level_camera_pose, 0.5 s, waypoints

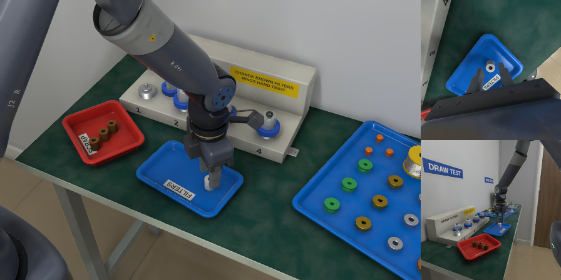R 0 677 574, 1 100 1, 41 1 -91, 35. Base. Camera 722, 0 71 70, 100 0 0
R500669394501600501541501409035 B500500500

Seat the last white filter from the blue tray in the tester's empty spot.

R500674394501600501541501409035
